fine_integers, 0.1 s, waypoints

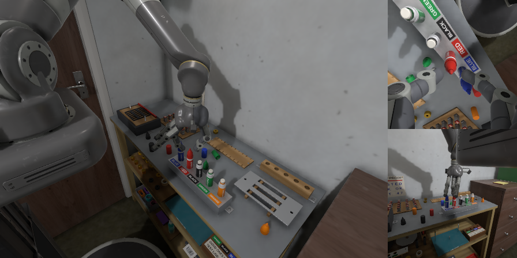R 442 -19 144, -3 3 -100, -75 66 4, 29, tips 0 -27 176, 30 123 158, 0 25 178, -30 123 159. Base. Camera 80 -430 584, 57 61 -55, 74 -67 2
44152,-1909,14383,12878,-28453,-636,2884,0,-2676,17600,3034,12322,15828,0,2539,17824,-3034,12283,15876,0,0,0

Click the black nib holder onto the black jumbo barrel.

44476,5895,17383,14599,-27617,-617,2928,0,-2678,17611,3034,12317,15788,0,2557,17818,-3034,12299,15789,-1,0,4
